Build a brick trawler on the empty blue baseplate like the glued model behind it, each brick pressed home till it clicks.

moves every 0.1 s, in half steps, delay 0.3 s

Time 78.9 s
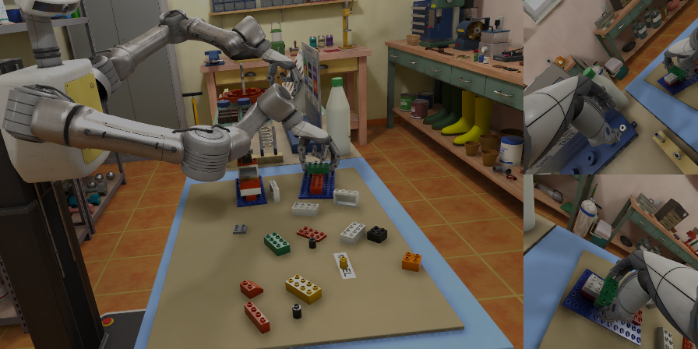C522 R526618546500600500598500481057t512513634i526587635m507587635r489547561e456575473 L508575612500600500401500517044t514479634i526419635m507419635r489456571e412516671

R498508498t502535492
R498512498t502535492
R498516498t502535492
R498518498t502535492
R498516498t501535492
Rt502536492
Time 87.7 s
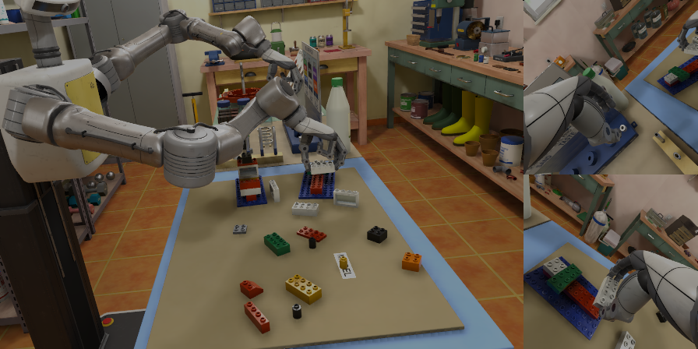C522 R526609524500600500600500503057t513514634i526588635m507588635r489546560e453567447 L508575612500600500401500517044t514479634i526419635m507419635r489456571e412516671

R494512513t502537491
Rt502537491
R497498496500500500500t502536491
Rt502536491
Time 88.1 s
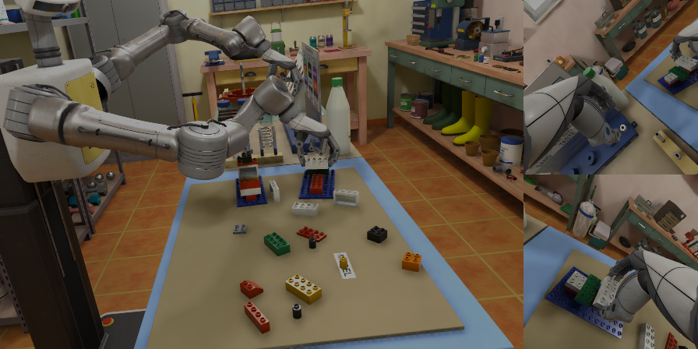C522 R524612538500600500598500482057t513515634i526588636m507588635r489546560e456570463 L508575612500600500401500517044t514479634i526419635m507419635r489456571e412516671

Rt502535492i498483498m499482496
Rt502535492
Rt502535492
Rt502535492
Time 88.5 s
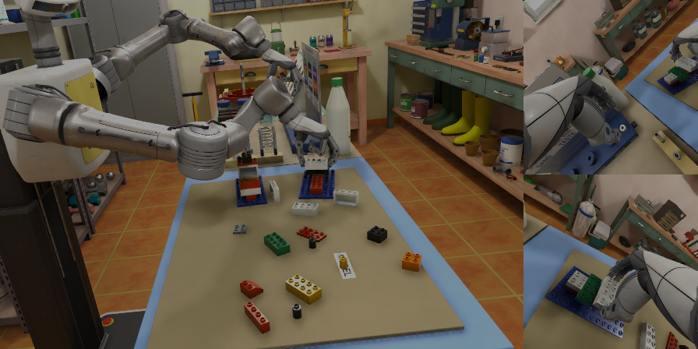C522 R524612538500600500598500482057t513515634i526588636m507588635r489546560e456571463 L508575612500600500401500517044t514479634i526419635m507419635r489456571e412516671

Rt502535492
Rt502535492
Rt502535492
R499498496t502535492
Rt501535492
Rt501535492
Rt501535492
Rt501535492
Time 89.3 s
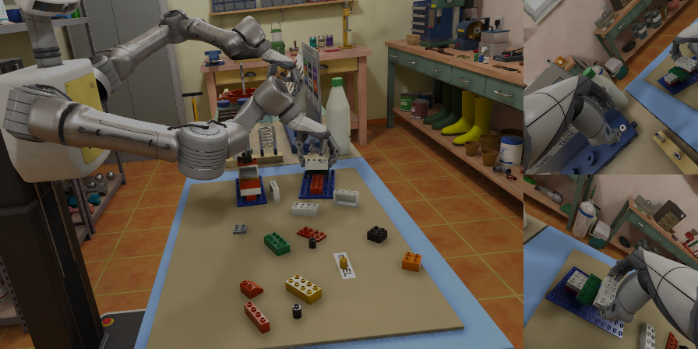C522 R524612538500600500598500482057t513515634i526588636m507588635r489546560e456571463 L508575612500600500401500517044t514479634i526419635m507419635r489456571e412516671

R497502496t501535492
R497508494t501535492
R497512494t501535492
R497514496t501535492
R498516500t501535492
R498514502t501535492
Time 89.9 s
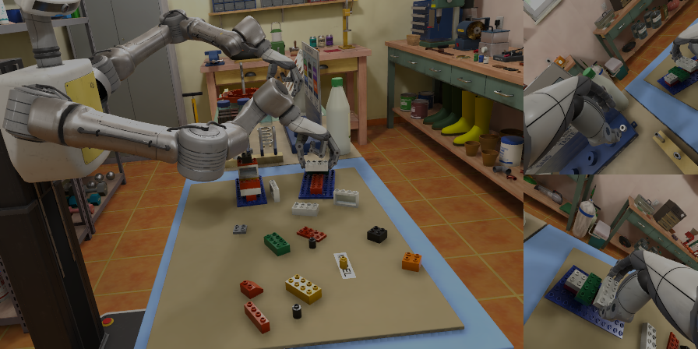C522 R524613538500600500598500482057t513515634i526588636m507588635r489546560e456571463 L508575612500600500401500517044t514479634i526419635m507419635r489456571e412516671

R500512502t501535492
R500510500t501535492
R498508498t501535492
Rt501535492
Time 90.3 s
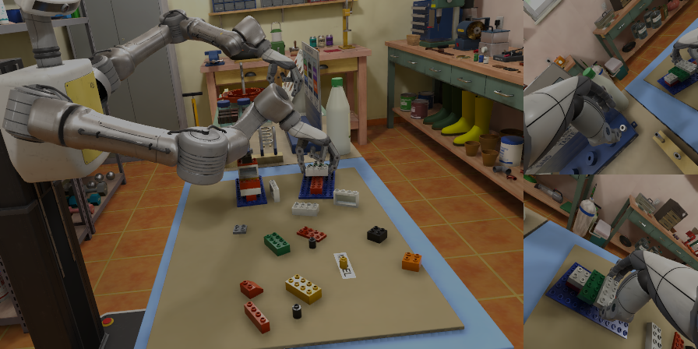C522 R524617538500600500598500482057t513515634i526588636m507588635r489546560e456573463 L508575612500600500401500517044t514479634i526419635m507419635r489456571e412516671

Rt500535492
Rt500535492
Rt500535492
Rt500535492
Rt500535492
R497504496t500535492
R498510498t500535492e500500502
R498514498t500535492
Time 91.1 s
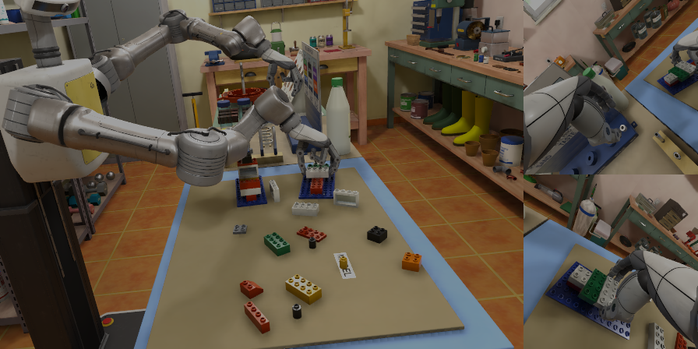C522 R524618538500600500598500482057t513515634i526588636m507588635r489546560e455574464 L508575612500600500401500517044t514479634i526419635m507419635r489456571e412516671

R498518498t500535492
R498520498t500536491m500481495
Rt500536491
R498518498t500536491i499482497
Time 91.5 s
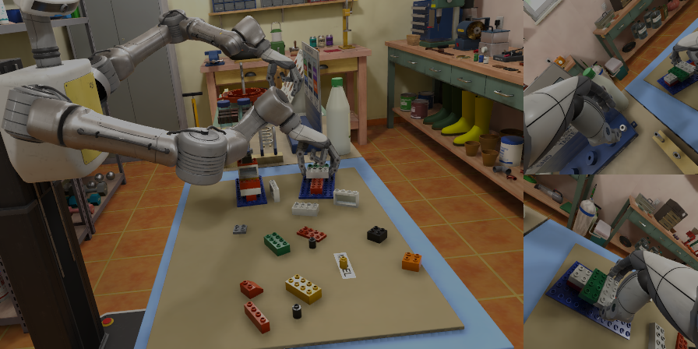C522 R524618538500600500598500482057t513515634i526588636m507588635r489546560e455574464 L507574612500600500401500517044t514479634i526419635m507419635r489456571e412516671

Rt500538490
R496514499t504539490i498481497
R496508499t504539491m499481496
R498504498t503538491
R498504498500498500500t503538491
Rt503538491i499482498
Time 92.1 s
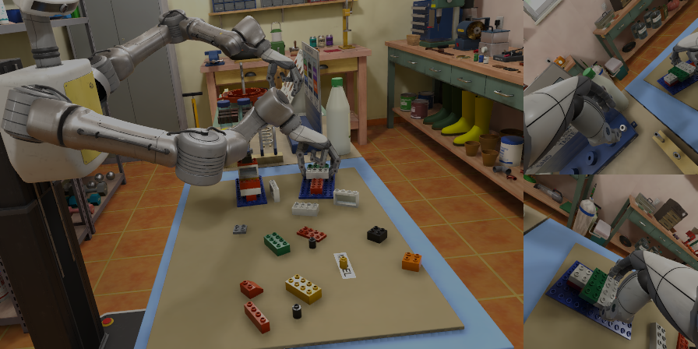C522 R524619538500600500598500482057t513514634i526588635m507588635r489546560e455574464 L508575612500600500401500517044t514479634i526419635m507419635r489456571e412516671

Rt503537492m500482496
Rt503536492
R496504499t501519497i499491499m500491498
R496502499t500501500i499500500m499500500
R498500498t500499500
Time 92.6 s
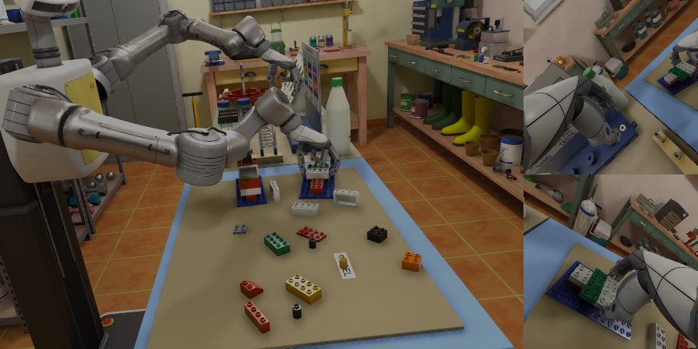C522 R524619538500600500598500483057t513514634i526588635m507588635r489546560e455574464 L508575612500600500401500517044t514479634i526419635m507419635r489456571e412516671

Ri500501500m499500500
Rt500499500m500501500
Ri500501500
Rt499496500i500505500m501505500r500500501
Rt499492500i500509500m501509500r500498505
R497488496t499491500i500510500m501510500r500499506
R497470496t499495500i500505500m500506500r500499506
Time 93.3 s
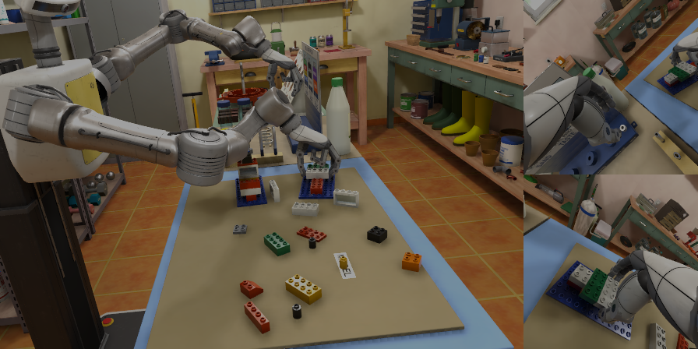C522 R524619538500600500599500483063t512511634i525590635m506590635r489546560e455574464 L508575612500600500401500517044t514479634i526419635m507419635r489456571e412516671

R488460480500506500500i500501500m500501500r500499506
R477462445500518500500i500498500m500498500r500499505
R466476418500526500500e489496445
R462492405500530500500t500501500e481502436
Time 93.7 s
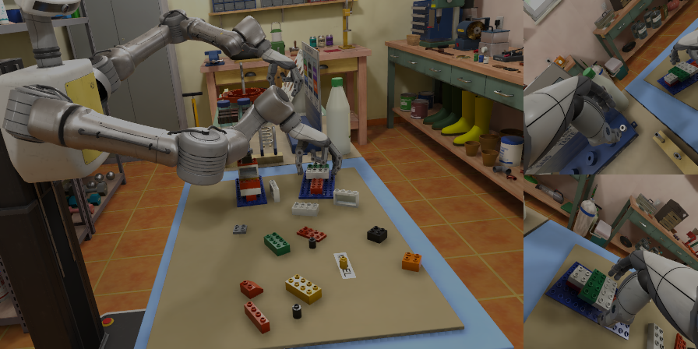C522 R524617538500600500599500483081t511503634i525600635m507600635r489545566e456573463 L508575612500600500401500517044t514479634i526419635m507419635r489456571e412516671

R459502399500534502500e475514437
R459506397500534502500e473514438
R459506397498534502500
R458504395498534502500e471496434
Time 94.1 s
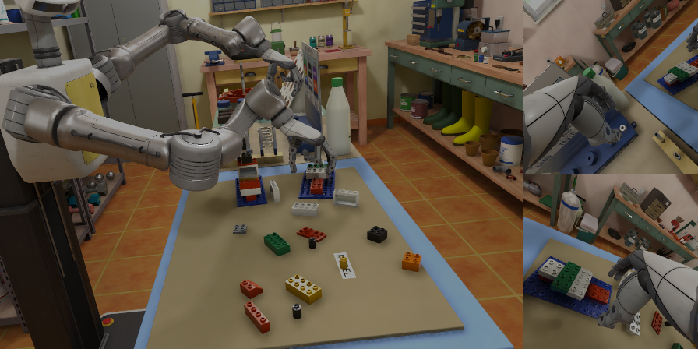C522 R518611523501600500594499466079t511503634i525599635m507598635r489544571e453572451 L508575612500600500401500517044t514479634i526419635m507419635r489456571e412516671

R456506396498534502500e471464426
R457506398498534502500e473438425
R459504397498534502500e469428426
R459504397500534502500e466424433
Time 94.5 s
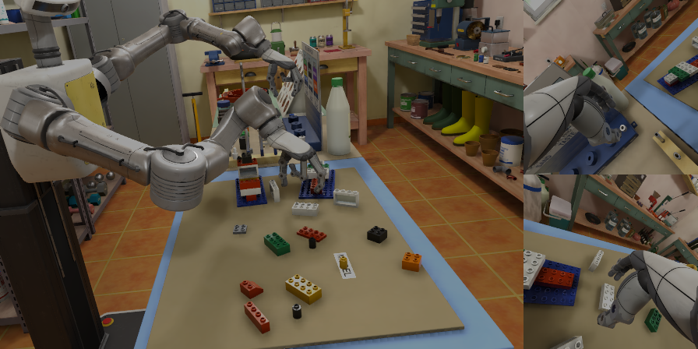C522 R509613500501600501582500443079t511503634i525598635m507598635r489544571e446574436 L508575612500600500401500517044t514479634i526419635m507419635r489456571e412516671

R459504397500534502500e462440440
R458504395498534502500e456466444
R463504409498530500500e460484456
R470504432500522500500
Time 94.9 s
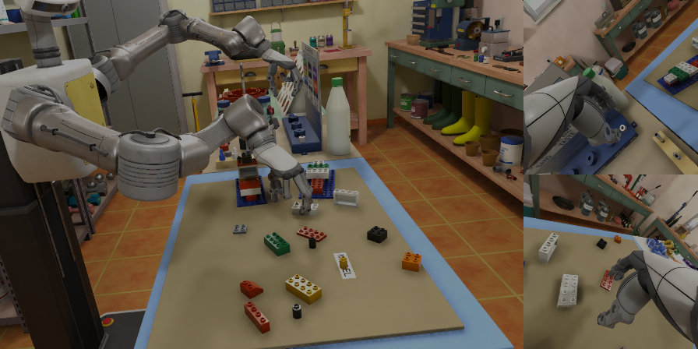C522 R500614478501600501565500424079t511503634i525598635m507598635r489544571e439559420 L508575612500600500401500517044t514479634i526419635m507419635r489456571e412516671

R481502459500514502500
R491500483
hold
hold
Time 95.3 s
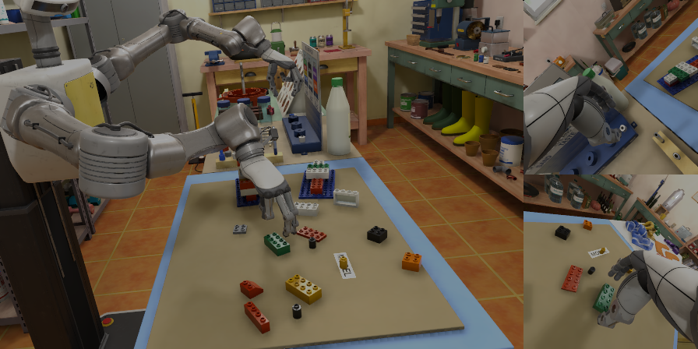C522 R492615459501600501548500412079t511503634i525598635m507598635r489544571e429554408 L508574611500600500401500517044t514479634i526419635m507419635r489456571e412516671

hold
hold
hold
hold
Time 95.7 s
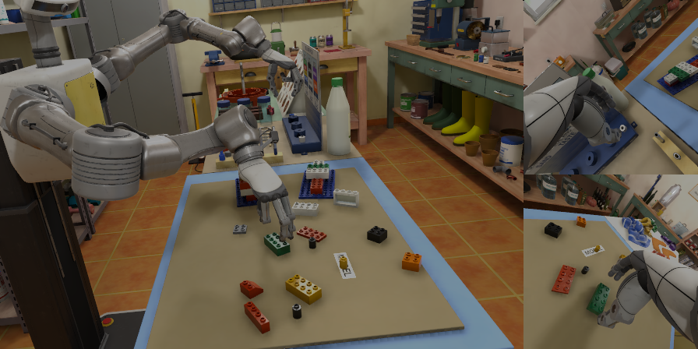C522 R492615457500600500545500411079t511503634i525598635m507598635r489544571e428554408 L508575612500600500401500517044t514479634i526419635m507419635r489456571e412516671

R498512500
R498526500
R496530501
R496528501
R498526500
R498522500
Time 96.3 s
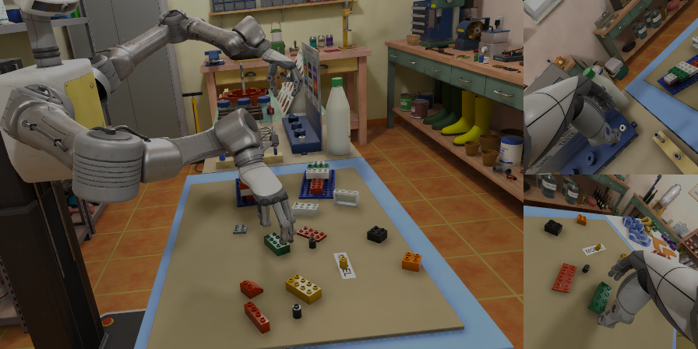C522 R492617457500600500545500411079t511503634i525598635m507598635r489544571e428556408 L508575612500600500401500517044t514479634i526419635m507419635r489456571e412516671

R498512500
hold
hold
hold
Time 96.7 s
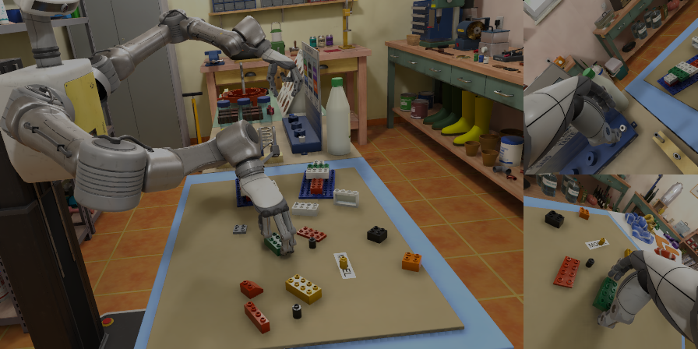C522 R491624457500600500545500411079t511503634i525598635m507598635r489544571e428559408 L508575612500600500401500517044t514479634i526419635m507419635r489456571e412516671

R498500498t501504500i500497500m500496500
Rt501507500i500493500m500493500
Rt502510500i500491500m500490500
Rt502511500i500490500m500490500
Rt501504500i500494500m500498500
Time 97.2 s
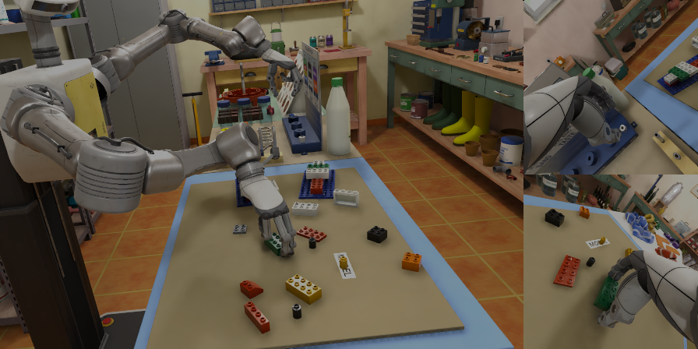C522 R491625457500600500545500411075t511505634i525597635m507596635r489544571e428560408 L508575612500600500401500517044t514479634i526419635m507419635r489456571e412516671

Rt500512499i500496500m500495499r500500499
Rt502529495i499488499m499487497r500500497
R498496502t504545488i498479497m499479494
R501480506t504544488i498478496m499479494r500500497
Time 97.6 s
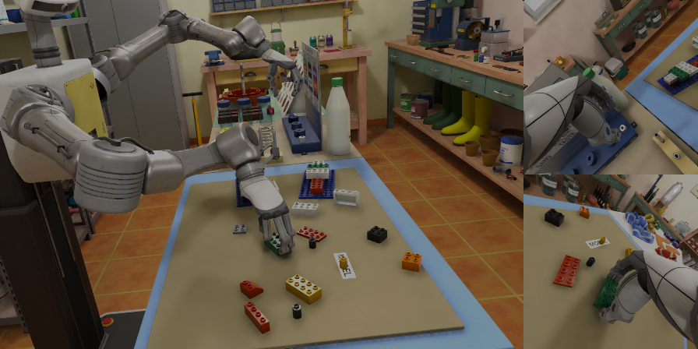C522 R491625457500600500545500411061t512512634i525589636m507589635r489544571e428560408 L508575612500600500401500517044t514479634i526419635m507419635r489456571e412516671

R505462515500498500500t504545486i498475495m499475493r500500497
R515460540500488500500t504545486r500500497e526484522
R525470565500474500500t504545487m499476494r500500497e536490535
R532478582500468500500t504543487i499477496m500478494r500501497e544500547
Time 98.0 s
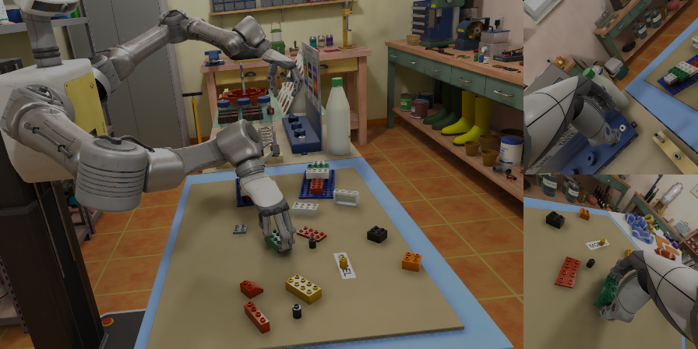C522 R492622458500600500545500411057t513515634i525588635m507588635r489544567e429559409 L508575611500600500401500517044t514479634i526419635m507419635r489456571e412516671

R535482589500466498500t503540489i499480497m500480495r500501497e545502551
R538486593500466498500t502536491i499482497m500482496r500501497e546504557
R538486593500466500500t502533493i498484498m499483497r500501498e544502560
R536486593502466500500t502531494i498485498m499484497e540496556
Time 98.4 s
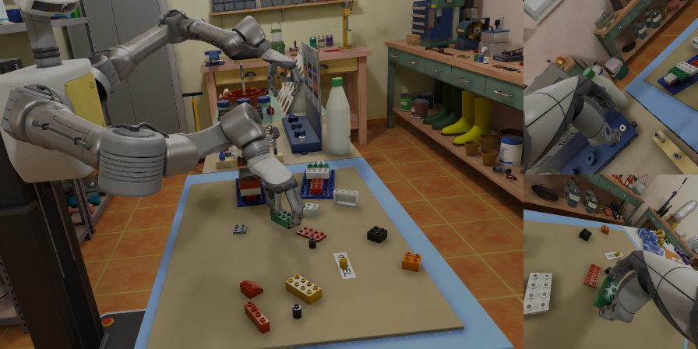C522 R498617473499600500562500421057t513514634i526588635m507588635r489545563e436557415 L508575612500600500401500517044t514479634i526419635m507419635r489456571e412516671

R536484593502466498500t502529494m499485497r500501499
R538484591502466498500t501528495i499486499
R538484591502466498500t502530494i499485498
R538486591502466498500t502535492i499482498m499482496
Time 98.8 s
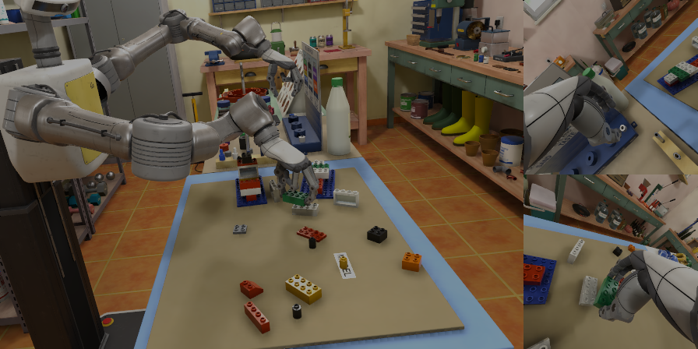C522 R507614494499600500580500440058t513514634i525588635m507588635r489546561e445556428 L508575612500600500401500517044t514479634i526419635m507419635r489456571e412516671

R538486591502466500500t503538491i498481497m499481495e529494566
R535488587502466500500t503540490i498480497m499480495e524492561
R531492578502470498500t503540490e519498556
R521502555502480498500t503540490e513504542
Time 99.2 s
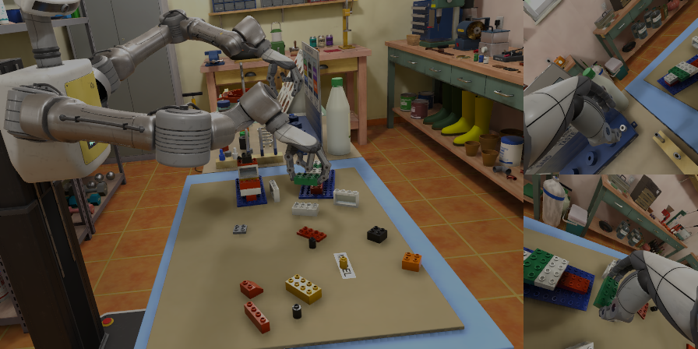C522 R516611514499600499593500463057t513514634i526588635m507588635r489546560e452556441 L508575612500600500401500517044t514479634i526419635m507419635r489456571e412516671

R512512533502488498500t503539490
R504510513t503539490
Rt503538490
Rt502538490i499481497m500481495
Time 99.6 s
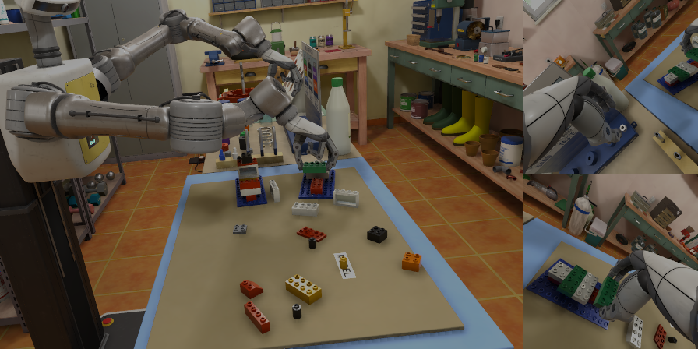C522 R522611529499600499598500481057t513514634i525588635m507588635r489546560e457554453 L508575612500600500401500517044t514479634i526419635m507419635r489456571e412516671

Rt502537491
Rt502537491
Rt502536491i498482497
Rt502535492m499482496
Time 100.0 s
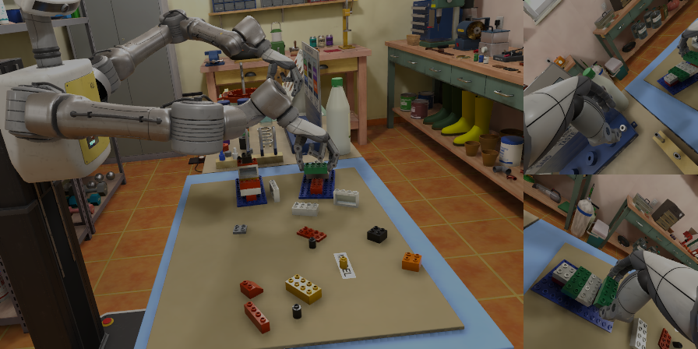C522 R522612531500600500598500482057t513514634i526588635m507588635r489546560e457556454 L508575612500600500401500517044t514479634i526419635m507419635r489456571e412516671

Rt502535492i498483498
Rt502534492m499483496
Rt502534493
R497498496t502534493
Rt502534493
Rt502534493
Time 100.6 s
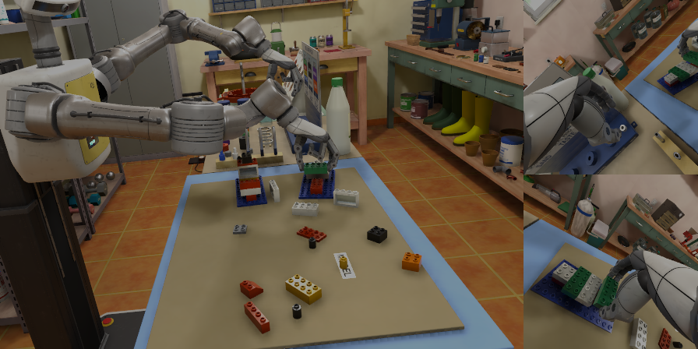C522 R522612531500600500598500482057t513514634i526588635m508588635r489546560e457556454 L508575612500600500401500517044t514479634i526419635m507419635r489456571e412516671

Rt502535492
Rt502535492
Rt502536492m499482496
R499502496t502537491i498482497
R501506494t502537491m499481495
R499512494t502537491
R497514496t502537491
R498516498t502537491
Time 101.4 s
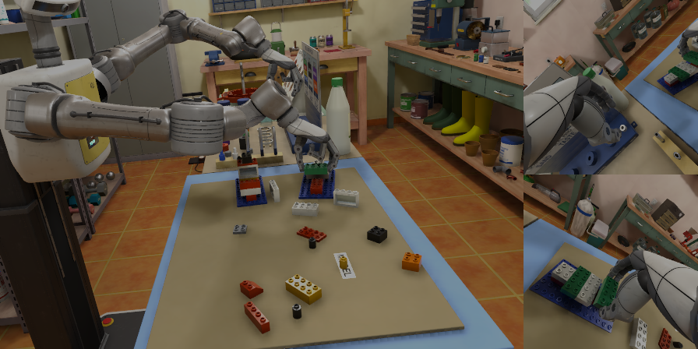C522 R523612530500600500598500482057t513514634i525588635m507588635r489546560e457556454 L508575612500600500401500517044t514479634i526419635m507419635r489456571e412516671

R498514502t502537491
R498512502t502537491
R500510500t502537491
R500508498t502537491
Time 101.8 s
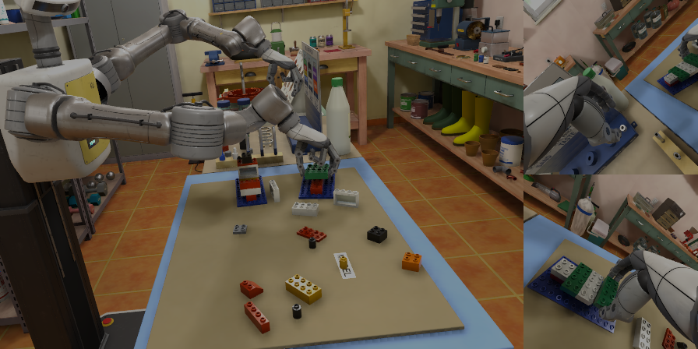C522 R523616530500600500598500482057t513514634i525588635m507588635r489546560e457558454 L508575612500600500401500517044t514479634i526419635m507419635r489456571e412516671

Rt502537491
Rt502537491m499482496
Rt502537491
Rt502537491
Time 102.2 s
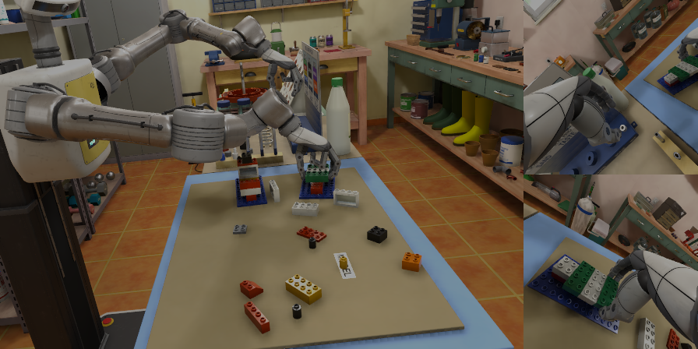C522 R523618530500600500598500482057t513514634i525587635m507588635r489546560e457560455 L508575612500600500401500517044t514479634i526419635m507419635r489456571e412516671

Rt502537491
Rt502537491
R498504498t502537491
R498510498t502537491
R498514498t502537491
R498516498t502537491
R498520498t502537491
R498518498t502537491
R498516498t502537491
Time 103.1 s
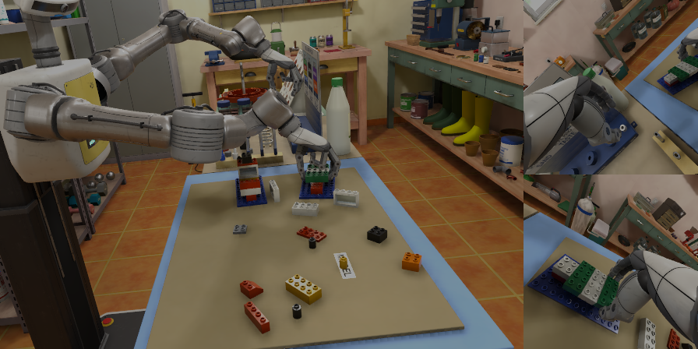C522 R523618530501600500598499482057t513514634i525587635m507588635r489546560e457560455 L507574612500600500401500517044t514479634i526419635m507419635r489456571e412516671

Rt502537491
R497514496t502537491
R497508496t501537491
R498504498t501537491
Rt501537491
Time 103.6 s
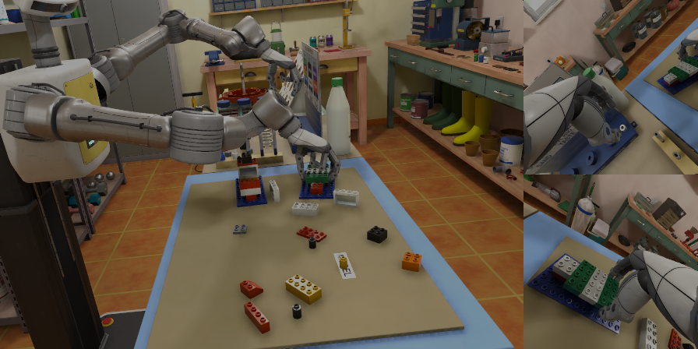C522 R523619530501600500598499482057t513514634i525587635m507588635r489546560e457561455 L507575612500600500401500517044t514479634i526419635m507419635r489456571e412516671

Rt501537491
Rt501537491
Rt501537491
R498504498t500519497i500491499m500491498
R498502498t500500501i500499500m500499500
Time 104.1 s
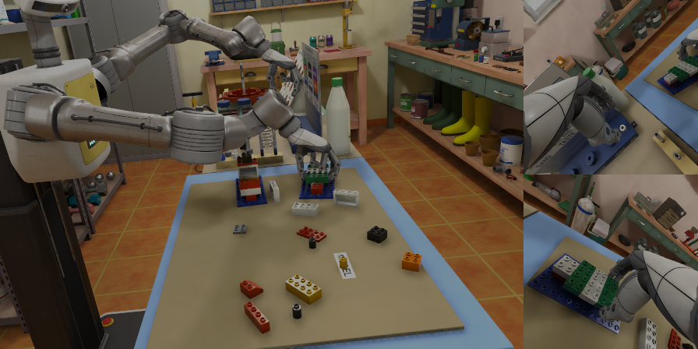C522 R523619530500600500598500482057t513514634i525587635m507588635r489546560e457561455 L508575612500600500401500517044t514479634i526419635m507419635r489456571e412516671

R498500498t500499500i500501500m500501500
hold
Rt500500499i500501500m500501500
Ri500501500m500501500
Rt499496500i500505500m500505500r500500501
Rt499492500i500509500m500509500r500498505
R498488498t499491500i500510500m500510500r500499506
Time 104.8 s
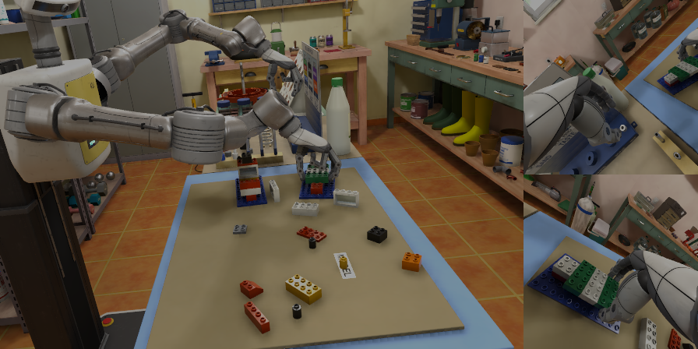C522 R523619530500600500598500482062t512511634i525590635m507590635r489546560e457560455 L508575612500600500401500517044t514479634i526419635m507419635r489456571e412516671

R497472496t499495500i500505500m500506500r500499506e505480503
R490464477500502500500t500499500i500501500m500501500r500499506
R481464446500506500500i500499500
R473478421502508500500r500499503
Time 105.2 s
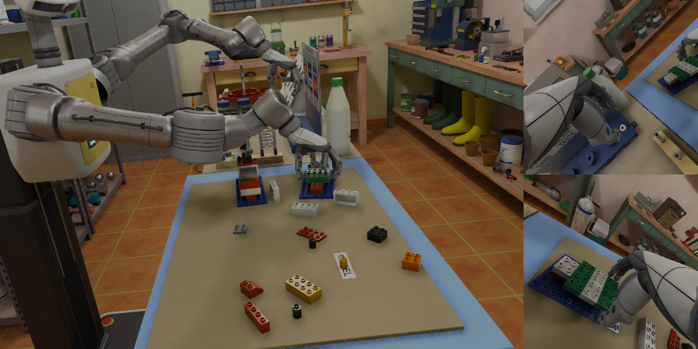C522 R523618530500600500598500482080t511503634i525599635m507599635r489545565e457560455 L508575612500600500401500517044t514479634i526419635m507419635r489456571e412516671

R469496410500510500500m500499500
R468510408500510502500r500500501e468500428
R468512408500510502500e466496433
R470512418500510500500e465500439
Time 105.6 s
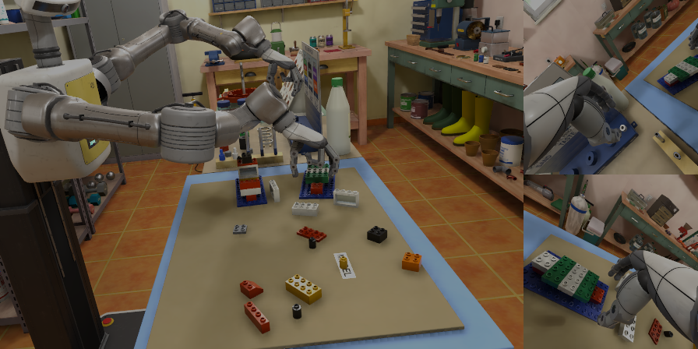C522 R519612518501600500597499477080t511503634i525599635m507599635r489543571e454556445 L508575612500600500401500517044t514479634i526419635m507419635r489456571e412516671

R475508437500508500500e472500454
R485506460
hold
R498498498
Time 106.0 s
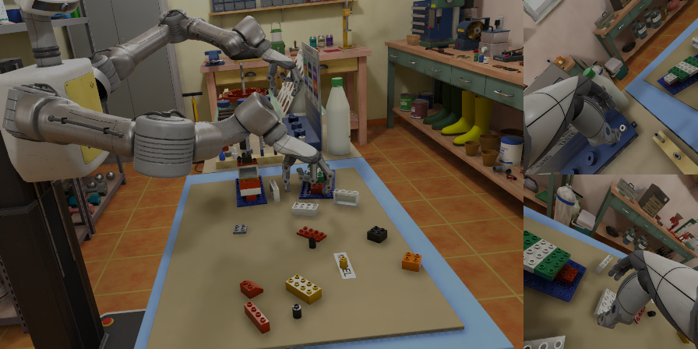C522 R513614501501600500596499471079t511503634i525599635m507599635r489544571e446556429 L508575612500600500401500517044t514479634i526419635m507419635r489456571e412515671

R498498500
hold
hold
R498512498
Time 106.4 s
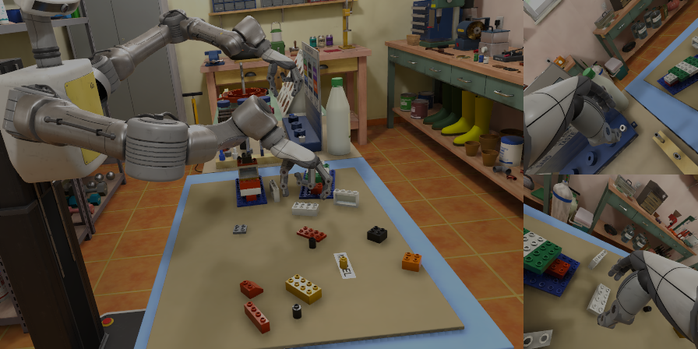C522 R511615496500600500595500469079t511503634i525599635m507599635r489544571e443555425 L508575612500600500401500517044t514479634i526419635m507419635r489456571e412516671

R495526497
R495530497
R498528498
R498526500
R498524500
